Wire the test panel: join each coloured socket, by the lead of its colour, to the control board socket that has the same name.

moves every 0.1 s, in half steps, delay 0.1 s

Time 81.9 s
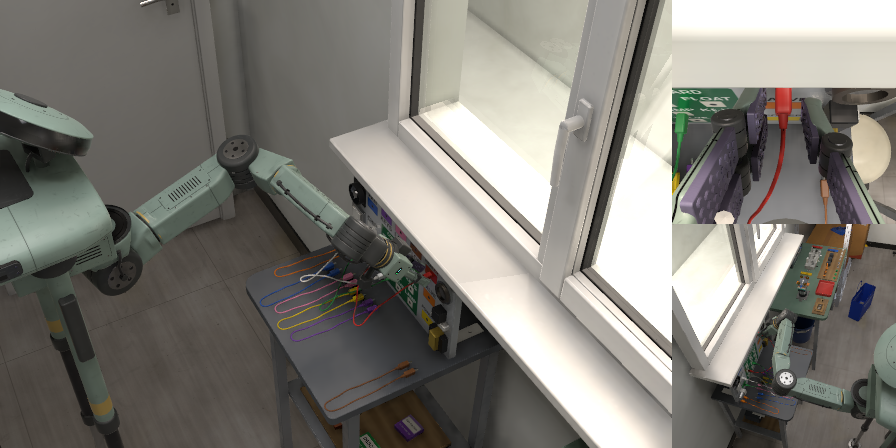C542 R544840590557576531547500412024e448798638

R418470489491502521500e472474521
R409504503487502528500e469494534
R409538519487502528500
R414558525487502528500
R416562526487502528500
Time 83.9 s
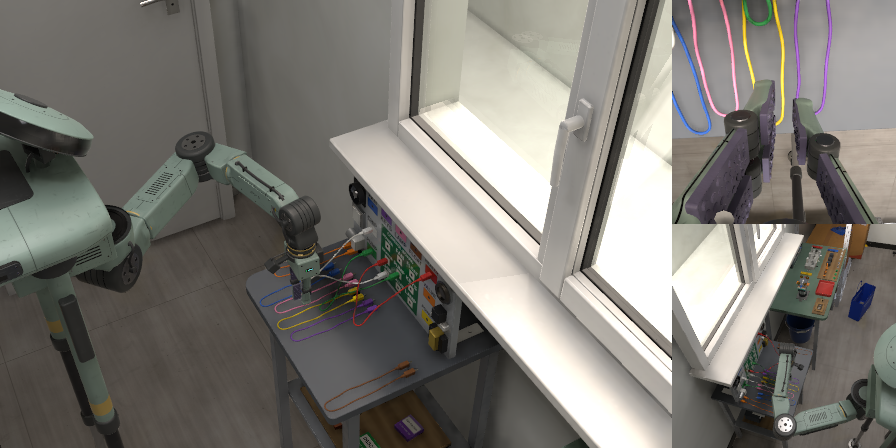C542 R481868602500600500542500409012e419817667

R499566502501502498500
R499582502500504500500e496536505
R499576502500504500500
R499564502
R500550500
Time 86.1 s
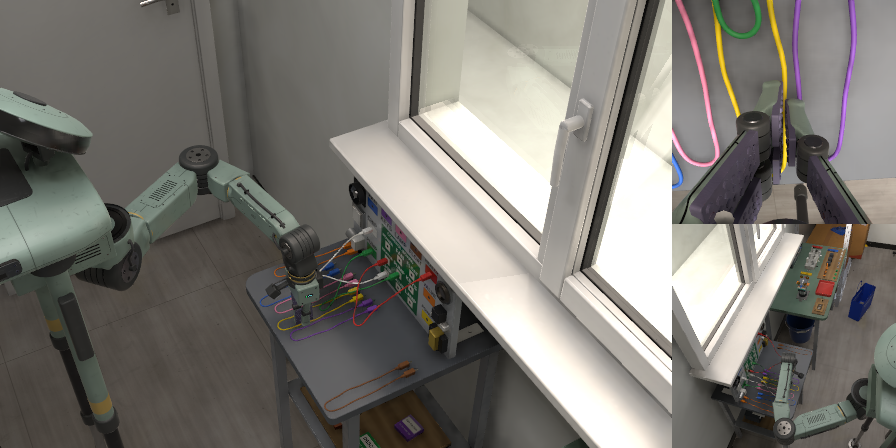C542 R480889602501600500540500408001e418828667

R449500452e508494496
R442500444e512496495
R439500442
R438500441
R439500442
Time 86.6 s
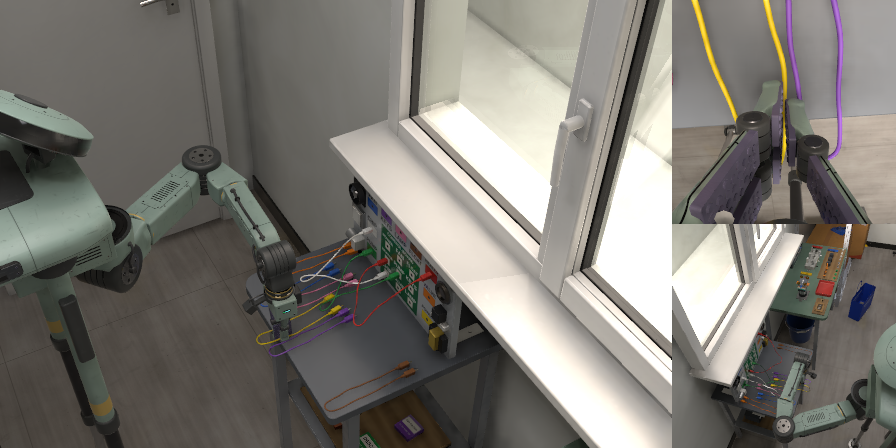C542 R467888589501600501540500408001e420827667

R444500446
R451500452
R470500470
hold
R498500499
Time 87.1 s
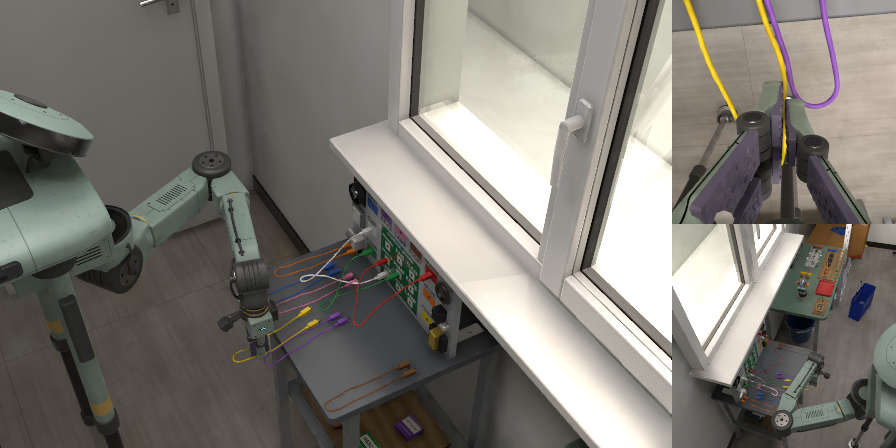C542 R456888578500600501540500408001e426829663

Re499494502
hold
hold
R500500500500500500519
hold
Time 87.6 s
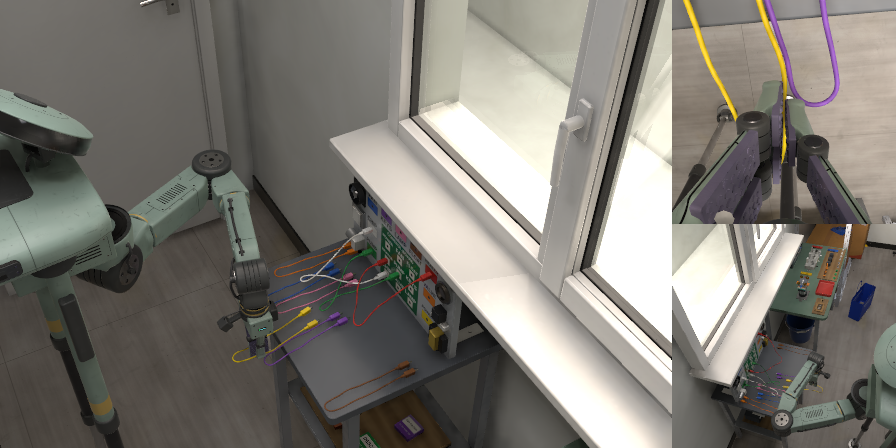C542 R456888578500600500540500408001e426828663

hold
hold
hold
hold
hold
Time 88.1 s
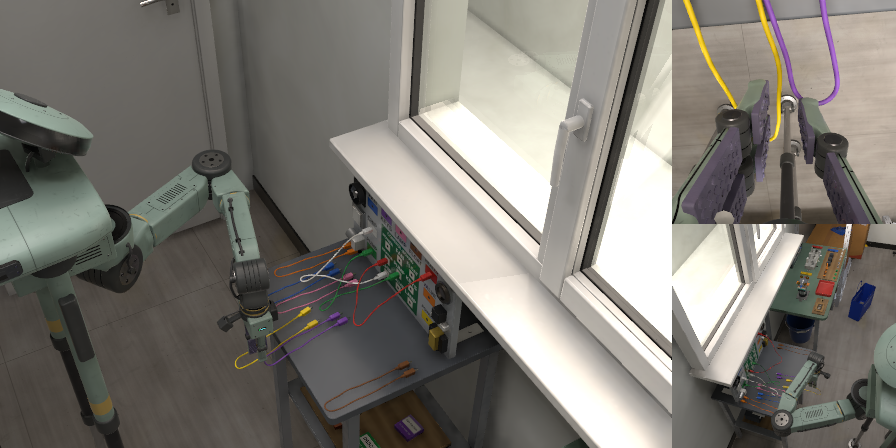C542 R456888578500600500540500408020e426828663

hold
R502464501500498497504
R505430507504494493500
R518414528508486484500
R538418552512478476500e468438517
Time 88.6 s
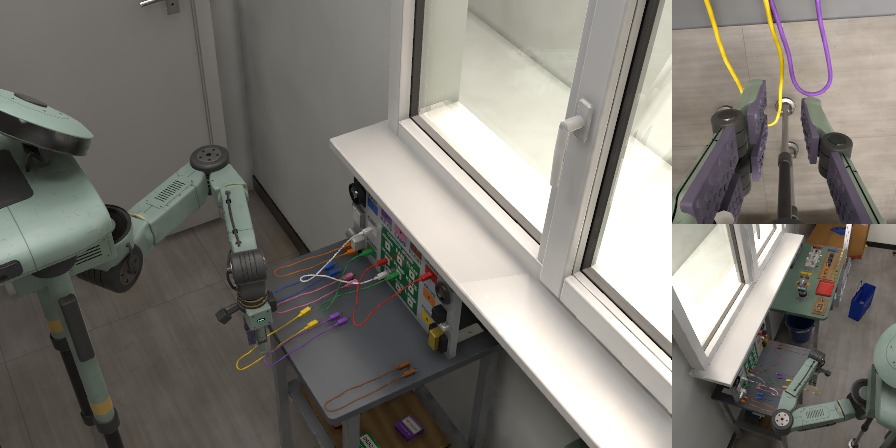C542 R457879579504600502543500409024e426825663

R554442576514474473500e454446521
R563468591517474473500e448464525
R561484592518476476500e455480520
R551490576515482479500e466484513
R531494547510488488500
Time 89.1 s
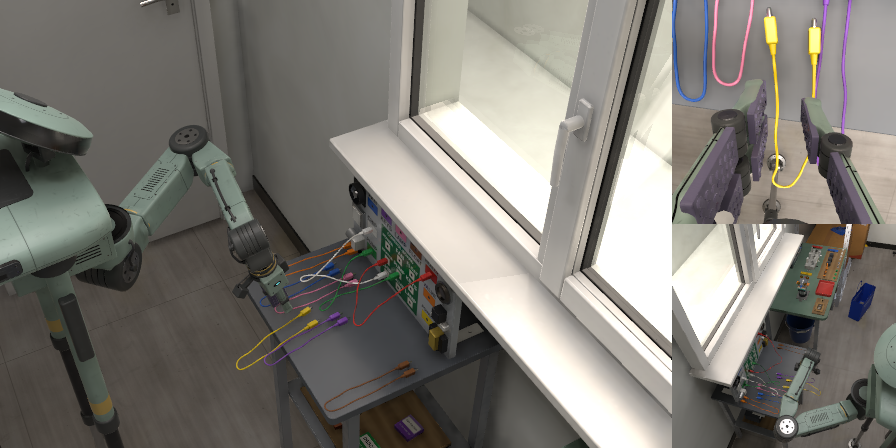C542 R470868599523596518561500421024e415814668

hold
hold
hold
hold
R511530506501498498500
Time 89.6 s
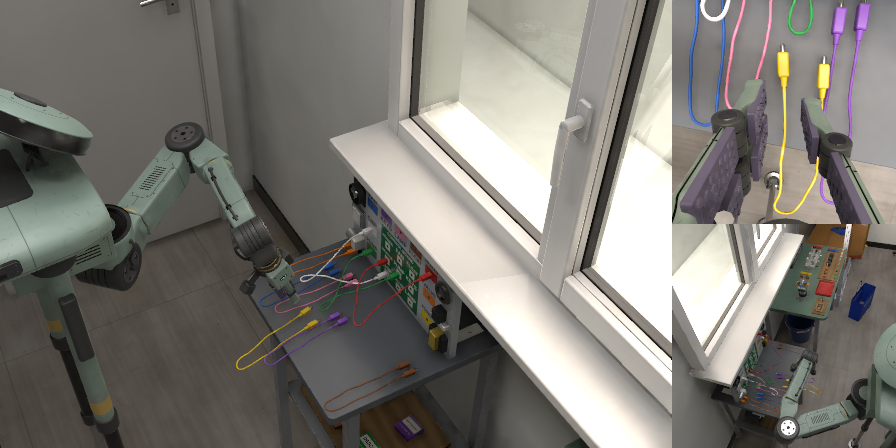C542 R473868603526594522564500423024e413812669

R518562512500496500500
R523578516500494500500
R520572517500494500500e504532501
R517558514e502524501
R512546510e497520503
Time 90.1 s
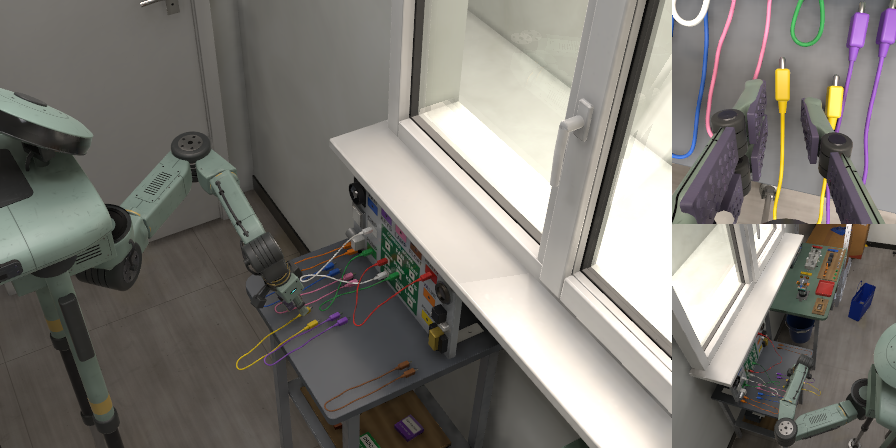C542 R477883606525594523567501426024e414819669

R506526505
hold
R502504501
hold
R502504501500500497476
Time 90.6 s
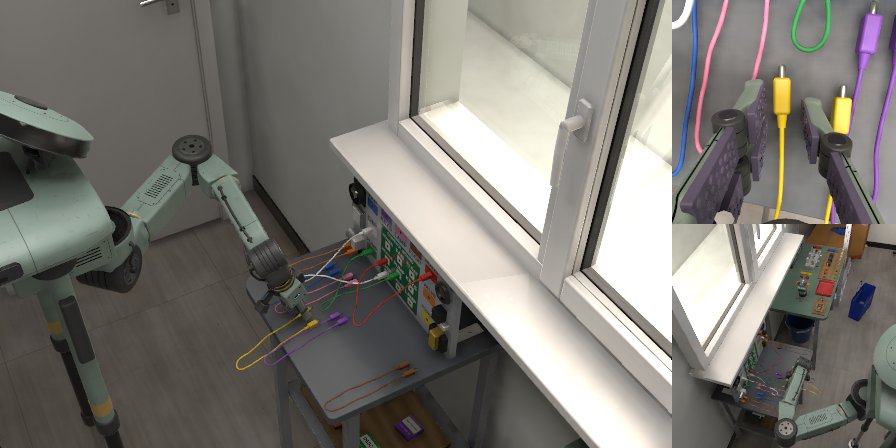C542 R478887607525594523567501425024e414822669

hold
R502504501
hold
hold
hold
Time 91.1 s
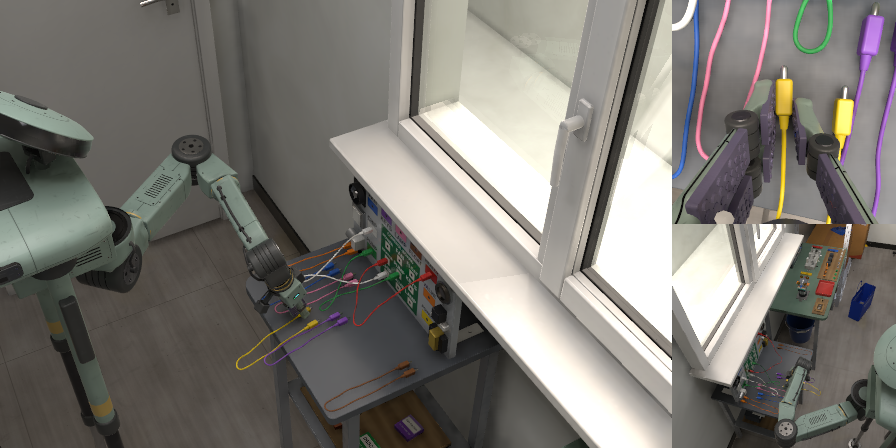C542 R478887608526594523567500426012e414822669

hold
hold
R499468494
R502436494501504498500
R529422511503508497500
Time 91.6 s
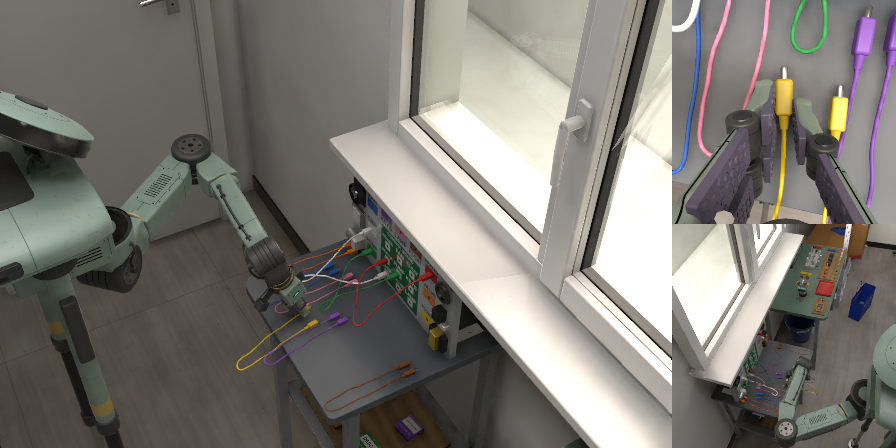C542 R478883607526594523567500425011e414821669

R564426532504514495500e498464496
R585436547505514494500e497464497
R591442550505516494500e501470496
R591444550506516492500
R596442551505516491500
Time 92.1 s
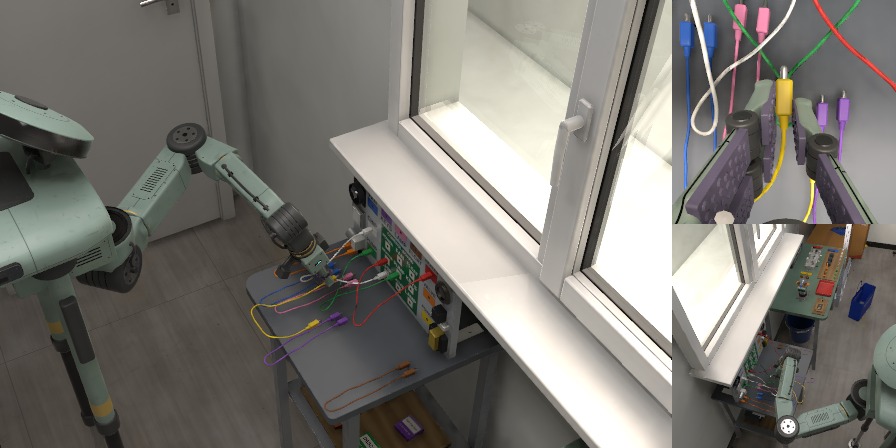C542 R496866616532592523557500418011e414812668

R593452551505516491500e515490491
R587466549504514493500e518494491
R572488539502510494500e516502493
R551508526501504496500
R525512513
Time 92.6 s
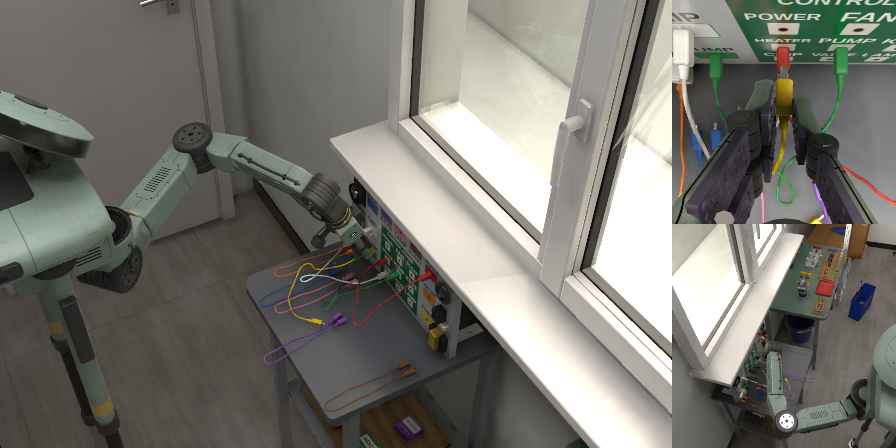C542 R517857628539589521547500412011e418810666

R507504504501500498500
R500500500
hold
hold
R505502504
R509502508
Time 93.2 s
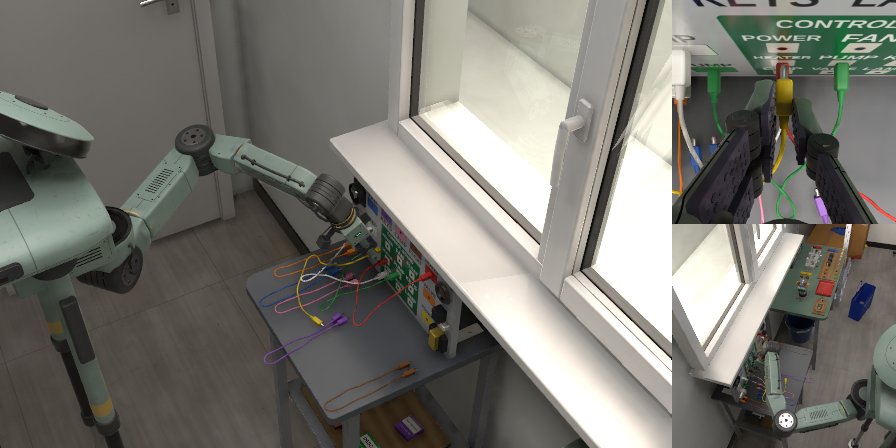C542 R519858629540589522547500412011e419812666

R512502507
R511500506
R509500505
R507500504
R506500502
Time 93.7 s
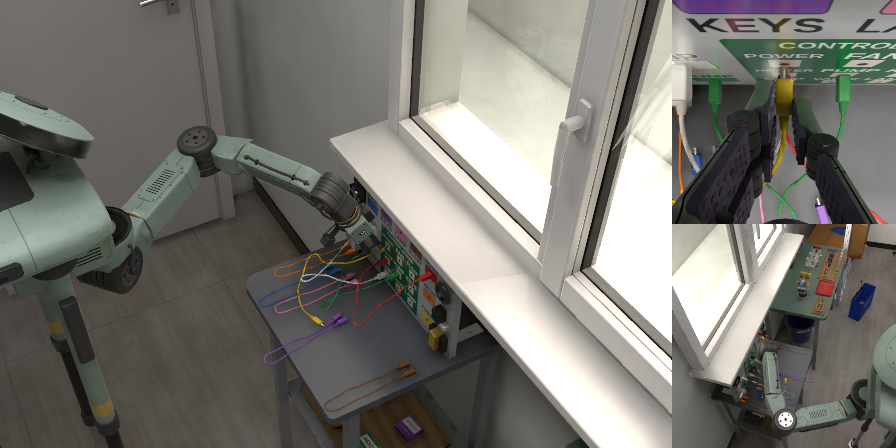C542 R522859631540589522547500412011e421812665

R506500502501500498500
R504498501506500489500
R502494501512500476500
R502492501515500469500e469498516
R502490501515500469500
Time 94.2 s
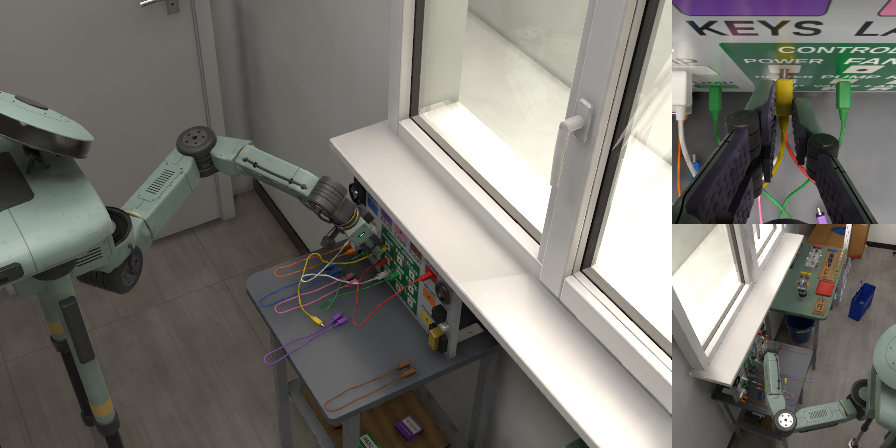C542 R522859631546585525548500412011e419813666

R504494501512500479500
R509498502
R513500506501502496500
R518502507
R521502509
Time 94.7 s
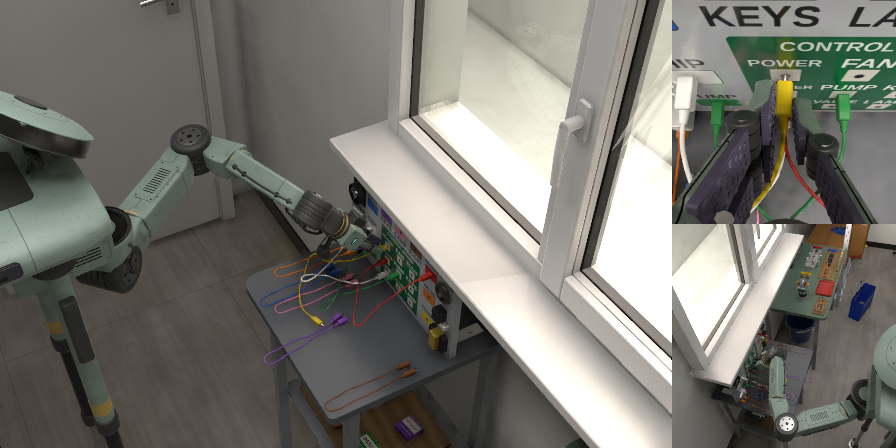C542 R522858631557576531548501412011e416813667

R522502511
hold
hold
R512502505
R507502504
